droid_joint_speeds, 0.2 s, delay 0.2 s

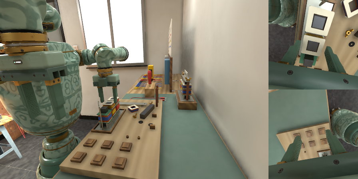R joints 137 71 -112 112 148 -122 -8, 421 -366 236, 0 0 -100, -100 -1 0, 57. L joints 100 7 -88 100 128 -112 39, 403 -37 132, -1 0 -100, 100 0 -1, 57. Torso joints 295. Base. Camera 665 -562 348, -24 93 -29, 97 23 -7

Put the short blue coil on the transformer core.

[0.00, -0.01, 0.00, -0.01, 0.00, 0.00, 0.00, 0.48, -0.04, 0.39, 0.31, -0.12, 0.28, -0.54, -1.33, 0.45, 0.000, 0.000, 0.000, 0.00]
